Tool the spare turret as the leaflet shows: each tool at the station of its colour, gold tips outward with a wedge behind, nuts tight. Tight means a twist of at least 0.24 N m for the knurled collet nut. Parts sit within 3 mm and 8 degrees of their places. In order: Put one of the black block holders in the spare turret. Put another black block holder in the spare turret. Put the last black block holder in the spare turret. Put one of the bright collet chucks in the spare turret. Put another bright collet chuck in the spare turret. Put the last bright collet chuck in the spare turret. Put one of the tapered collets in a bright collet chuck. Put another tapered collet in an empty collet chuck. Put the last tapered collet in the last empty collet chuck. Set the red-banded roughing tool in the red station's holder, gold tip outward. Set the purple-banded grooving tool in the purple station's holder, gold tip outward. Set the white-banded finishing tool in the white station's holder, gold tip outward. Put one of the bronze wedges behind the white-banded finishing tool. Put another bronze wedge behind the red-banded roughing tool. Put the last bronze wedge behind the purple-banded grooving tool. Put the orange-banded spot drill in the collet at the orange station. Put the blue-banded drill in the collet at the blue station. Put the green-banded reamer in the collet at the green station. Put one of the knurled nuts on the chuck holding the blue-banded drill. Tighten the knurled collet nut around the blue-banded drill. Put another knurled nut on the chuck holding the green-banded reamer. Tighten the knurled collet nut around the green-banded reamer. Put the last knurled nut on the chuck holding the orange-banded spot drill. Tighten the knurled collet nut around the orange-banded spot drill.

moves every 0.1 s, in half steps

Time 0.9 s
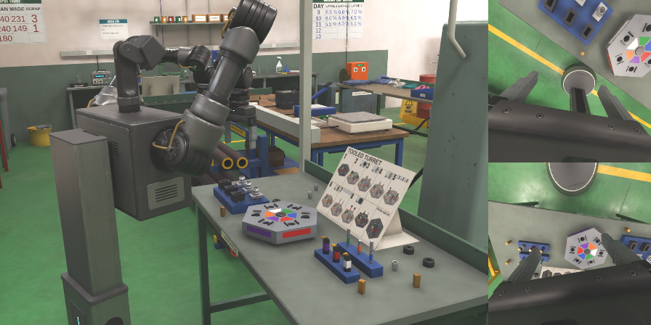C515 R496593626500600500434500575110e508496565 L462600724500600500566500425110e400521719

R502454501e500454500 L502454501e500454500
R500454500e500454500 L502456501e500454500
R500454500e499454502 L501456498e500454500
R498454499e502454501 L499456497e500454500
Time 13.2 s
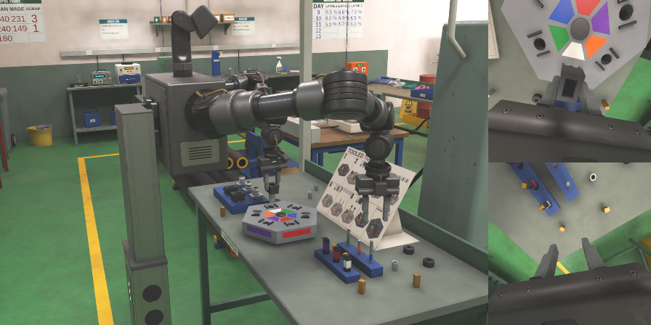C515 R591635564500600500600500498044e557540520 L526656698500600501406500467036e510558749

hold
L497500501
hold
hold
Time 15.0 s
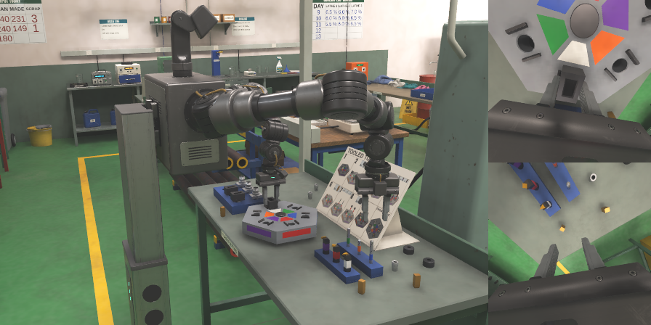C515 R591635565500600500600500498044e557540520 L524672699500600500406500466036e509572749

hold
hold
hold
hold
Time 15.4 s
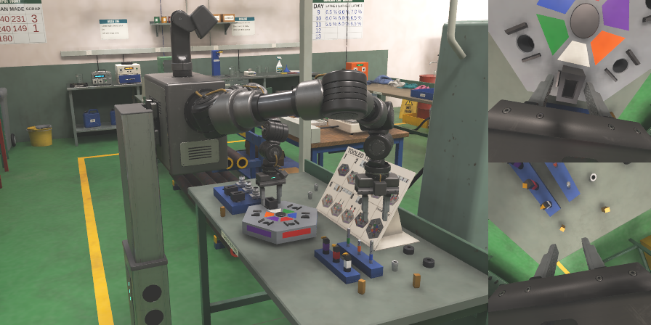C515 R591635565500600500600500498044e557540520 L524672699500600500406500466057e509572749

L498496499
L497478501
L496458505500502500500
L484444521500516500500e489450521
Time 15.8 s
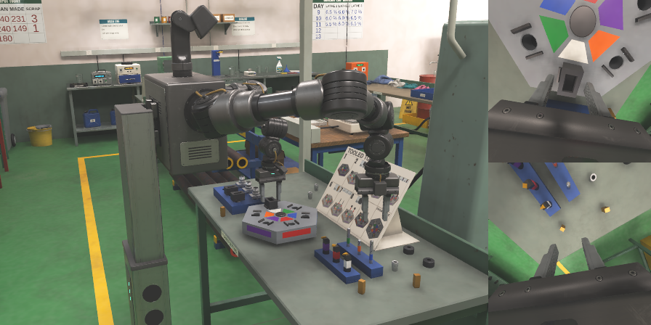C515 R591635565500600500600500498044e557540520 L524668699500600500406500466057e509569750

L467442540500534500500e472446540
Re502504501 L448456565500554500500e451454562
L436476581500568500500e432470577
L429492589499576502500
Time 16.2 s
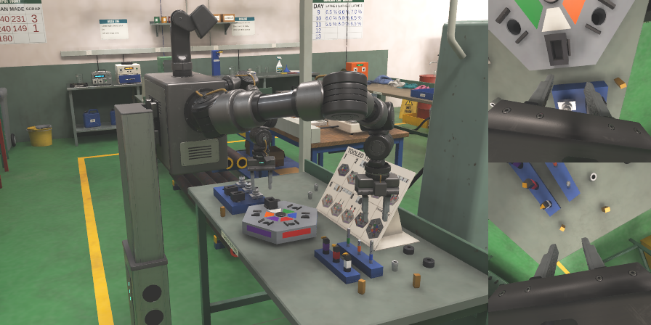C515 R591635564500600500600500498044e558541520 L514660712501600500400501504057e501561761

L430496590499576502500
L429498587500576500500
L429498589500576500500
Re500498500 L429498589502576501500e387490564
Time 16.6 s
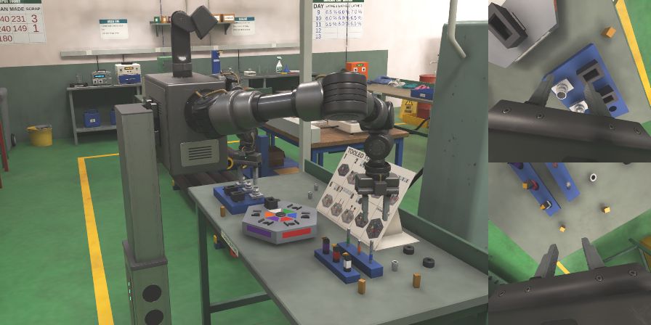C515 R591635565500600500600500498044e557541520 L500659729500600500414501552057e481559776

L430498590502576501500e381494557
Re500498500 L432500586500576500500e367510551
L434504582500572500500
L442516573500562500500
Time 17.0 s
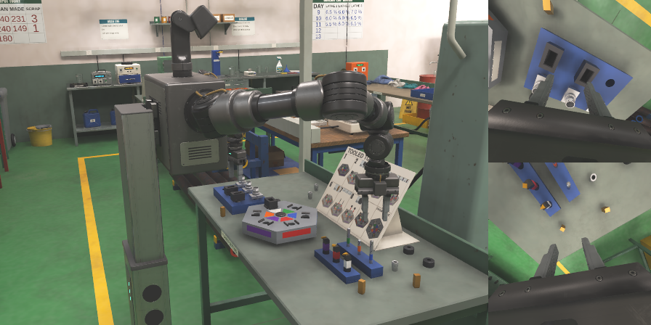C515 R591635565500600500600500498044e557540520 L487660746500600500449501586057e456560786

L456526557502550501500
L475532533502530501500
L490528513
L501518503
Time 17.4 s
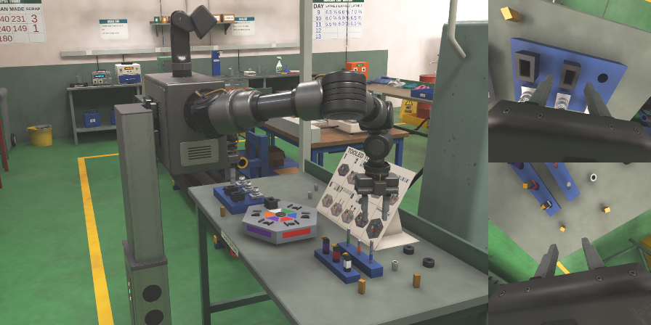C515 R591635565500600500600500498044e557540520 L482665752500600500465500594057e445563788

hold
L501500498
hold
hold
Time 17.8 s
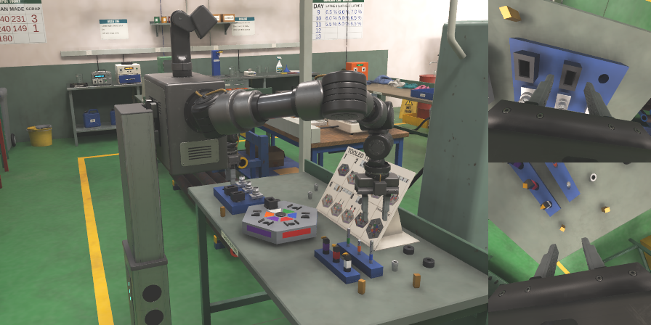C515 R591635565500600500600500498044e557540520 L482666752500600500465500594057e446564788

hold
L502514501
L502528501
L500538500
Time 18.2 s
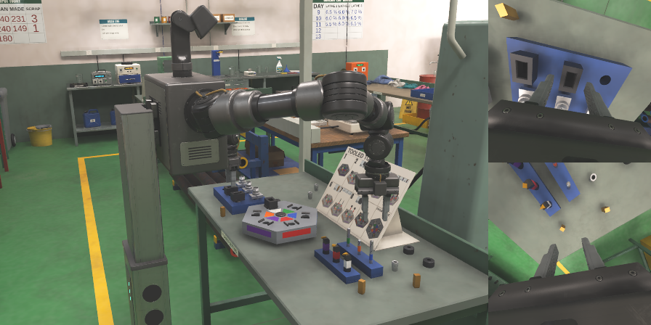C515 R591635565500600500600500498044e557540520 L483669752500600500465500594057e446565788

L500536500498500499500
L500532500
L499526502
hold
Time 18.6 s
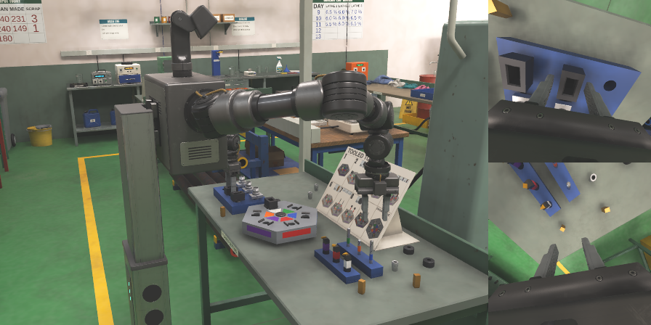C515 R591635565500600500600500498044e557540520 L483674752500600500465501594057e447569787

L498506499
hold
hold
hold
L500498500500500500460
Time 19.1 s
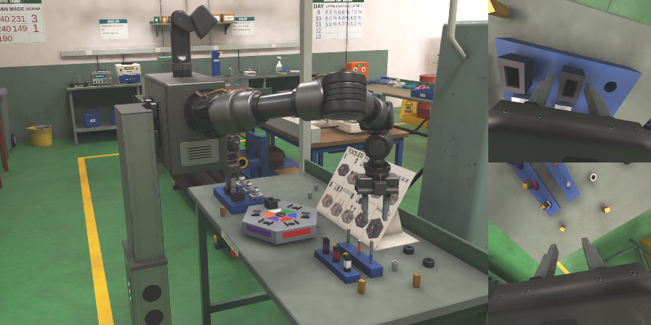C515 R591635565500600500600500498044e557540520 L483675752500600500465501594057e447569787

L500498500500500500460
L500500500500500500460
L500500500500500500460
L500500500500500500490
L500500500500500500490
L500490500500500500490
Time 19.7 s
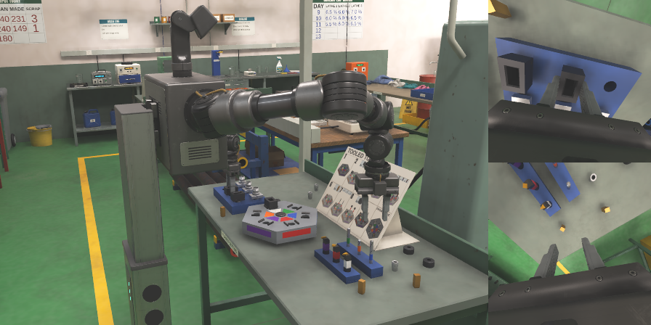C515 R591635565500600500600500498044e557540520 L483675752500600499465501594036e447569787

L500472500
L503452499
L500438500e489460504
L501428492e494456504
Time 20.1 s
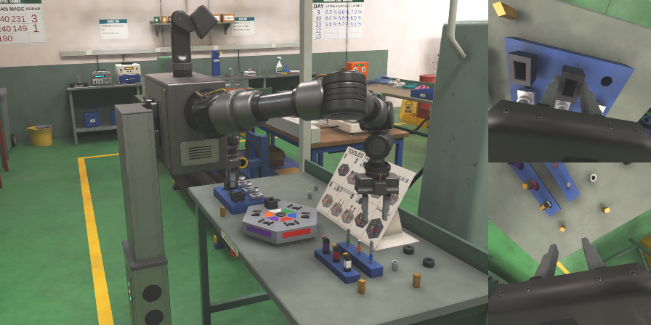C515 R591635565500600500600500498044e557540520 L483668752500600499465501594036e446565788

L506424481500498500500
L517430455500494500500
L527444427500488500500
L537462405502484501500
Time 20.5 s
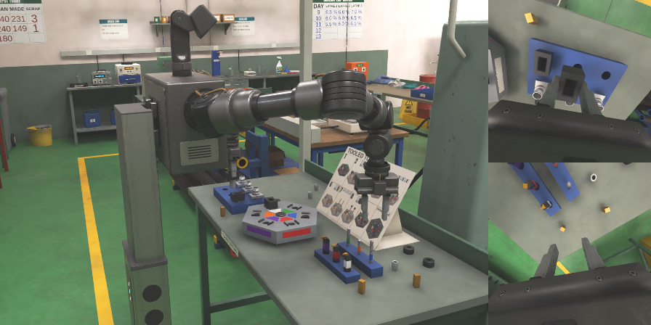C515 R591635565500600500600500498044e558540520 L485655744501600499461501592036e452558787

L542478394500484500500
L542488388500484500500e650494441
L540492389500482500500e652496427
L540492389500482500500e647494413
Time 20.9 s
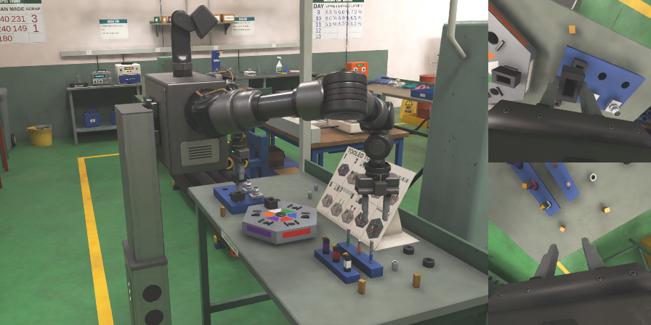C515 R591635565500600500600500498044e557540520 L493653724500600500451500587036e480557776

L539492390498482499500e630494406
L539494390498482499500e618496399
L538494392500482500500e608496392
L540492389500482500500e598496386
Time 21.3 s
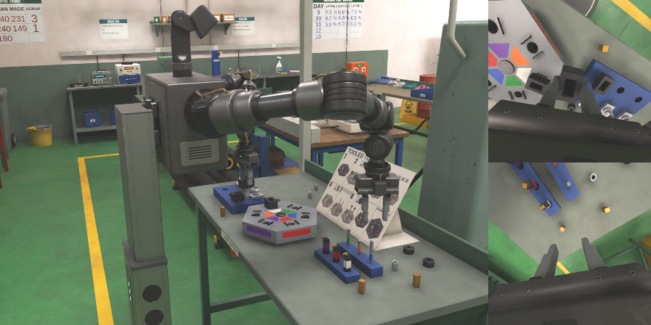C515 R591635565500600500600500498044e558540520 L501652703500600500441500581036e504557757

L540492389498482499500e583494384
L539494390498482499500e569496386
L541492391500482500500e560490393
L541492391500482500500e551492393
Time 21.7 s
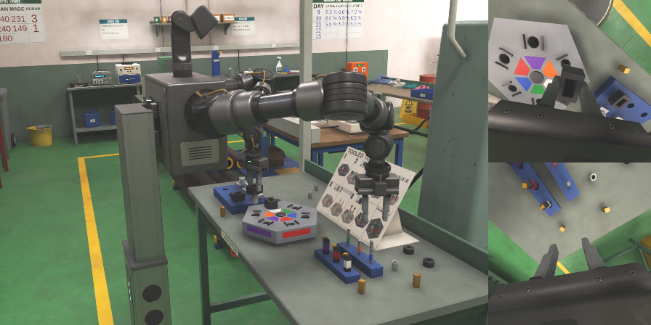C515 R591635565500600500600500498044e557540520 L509651681500600500432500573036e519556735

L538494392498482499500
L533504403498484499500
L528514421500486500500
L521524448
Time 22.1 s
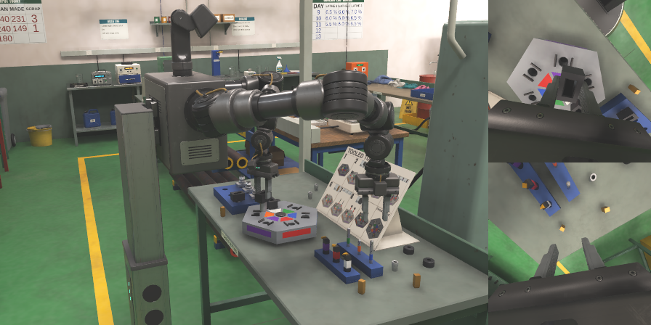C515 R591635564500600500600500498044e558540520 L516652662500600500424500565036e525558716

L509528474501496498500
L502522494
hold
hold
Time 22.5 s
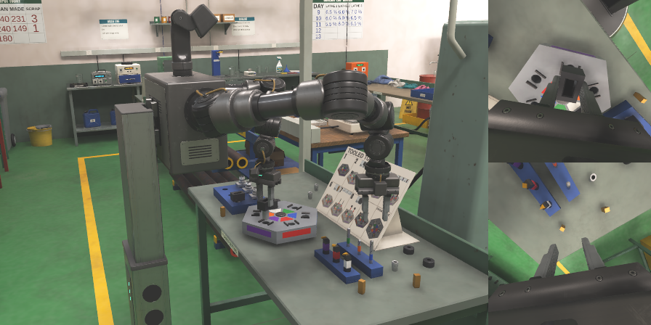C515 R591635564500600500600500498044e558540520 L517657658501600500423500564036e526562712

hold
hold
L500508500
L500522500497500501500
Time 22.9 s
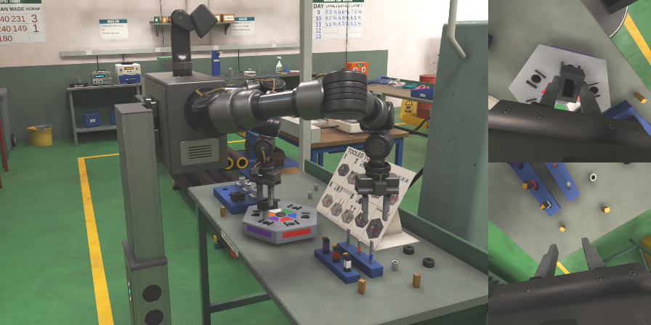C515 R591635564500600500600500498044e558540520 L517657659501600500423500564036e526563712

L499534502
L499538502
L499540502
L498540499
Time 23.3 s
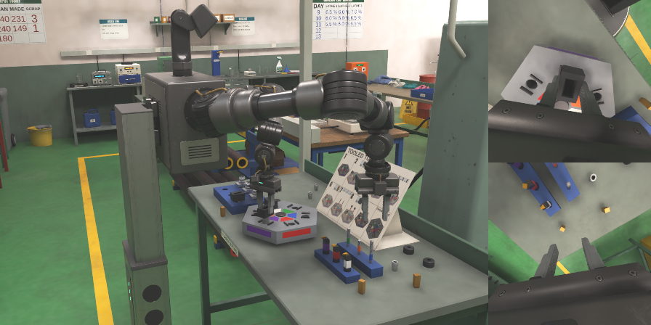C515 R591635565500600500600500498044e558540520 L518666659500600499423501564036e525570713

L498534499
L498526499
L500514500
hold
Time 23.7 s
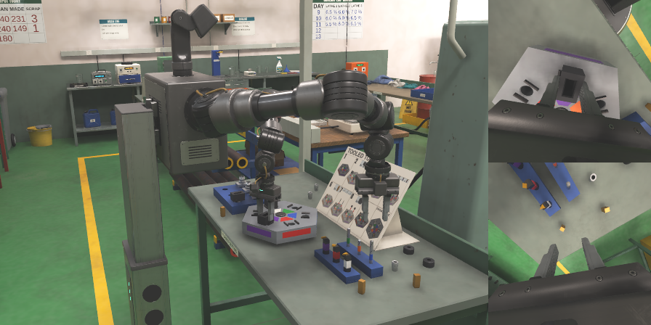C515 R591635565500600500600500498044e558540520 L517672659500600499423501564036e525575713

hold
hold
L498500499500500500521
hold
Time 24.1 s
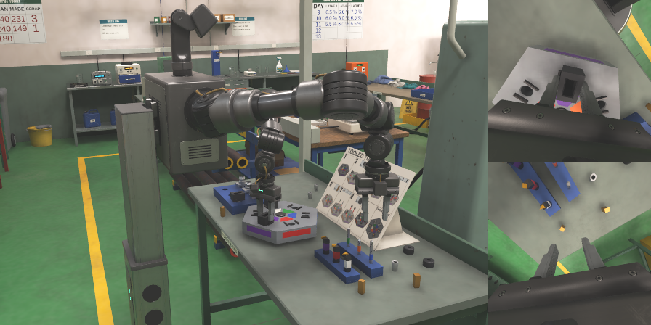C515 R591635565500600500600500498044e558540520 L517672659500600499423501564044e525575713

hold
hold
L499488502e503484497
L499464502
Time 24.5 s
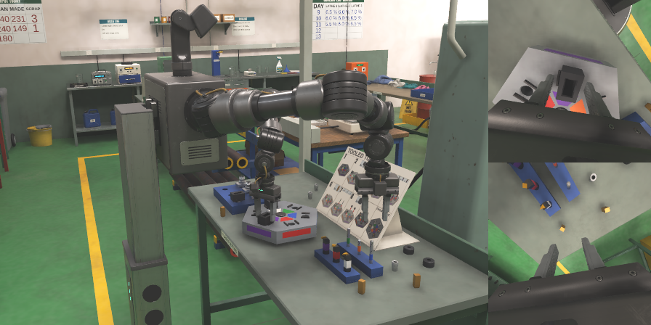C515 R591635565500600500600500498044e558540520 L517670659500600499423501564057e525574712

L494444519500504500500
L481438548500510500500
L469452580500516500500
L462474603500520500500
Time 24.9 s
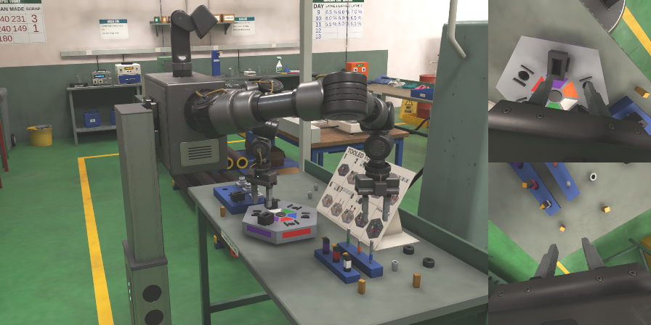C515 R591635564500600500600500498044e557540520 L514660669501600499428501569057e524565721

L457490614500522500500
L455498618502524501500e451488612
L456498616502524501500e441490616
L457498614502524501500e428492615
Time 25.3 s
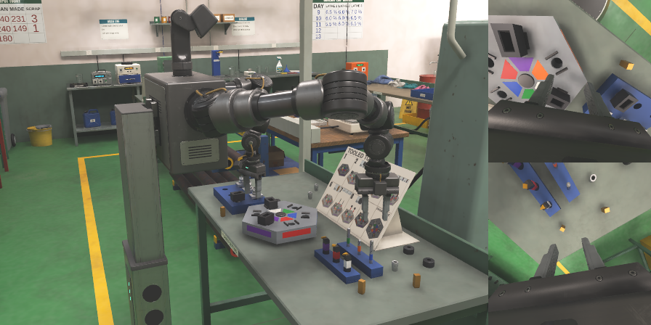C515 R591635565500600500600500498044e558540520 L505659692501600499440501580057e515562742

L454500615500524500500e412494623
L455498618500524500500
L455500618499524502500
L456498616502524501500
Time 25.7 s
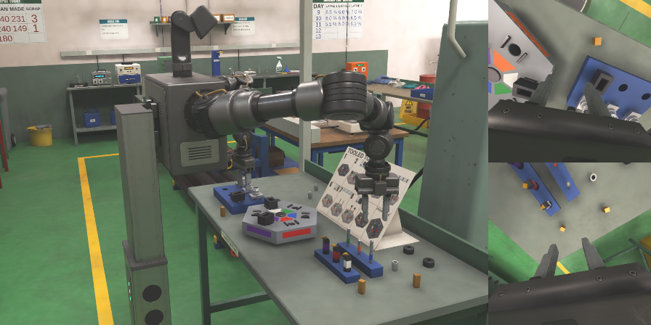C515 R591635565500600500600500498044e557540520 L497659714500600499454501589057e495561766

L458508606502522501500
L465520591502520501500
L476528566500514500500e417512540
L487532534500508500500
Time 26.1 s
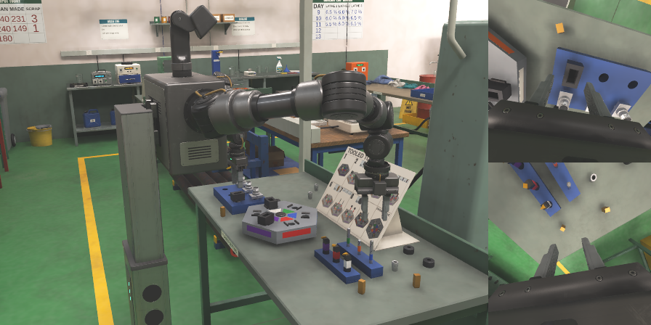C515 R591635565500600500600500498044e557540520 L490663730500600499464501593057e473563780

L497526512
L502516501
hold
hold
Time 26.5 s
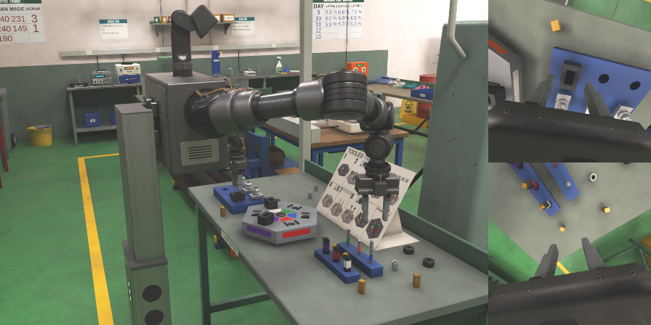C515 R591635565500600500600500498044e557540520 L490666731500600500465500594057e471565780

hold
L498514499
L500528500
L501538498
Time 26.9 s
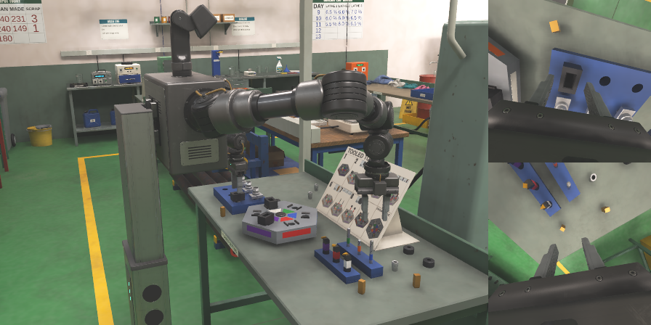C515 R591635565500600500600500498044e557540520 L490669731500600500465500594057e472567780

L502536501
L500532500
L500524500501500498500
L500514500
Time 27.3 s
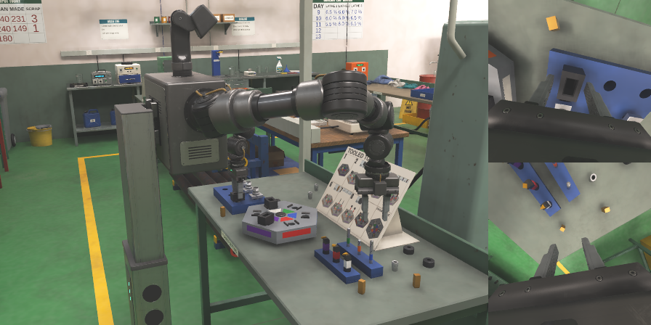C515 R591635565500600500600500498044e557540520 L490675731500600500465500594057e472571780

hold
hold
hold
L500500500500500500460
L500500500500500500460
